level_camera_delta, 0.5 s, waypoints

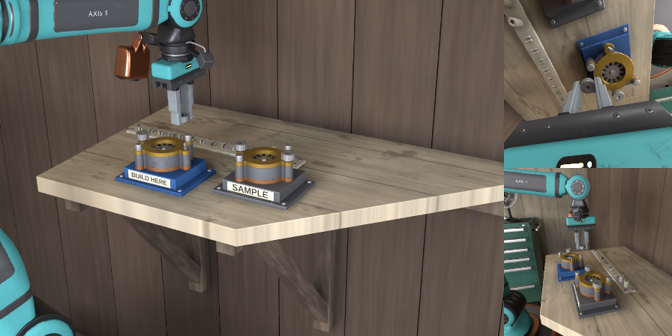R -150 597 1555, 1 100 0, -56 1 -83, 25. Camera 712, -1 42 91, 100 2 0

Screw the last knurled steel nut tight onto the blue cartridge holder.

R509506437499416500488
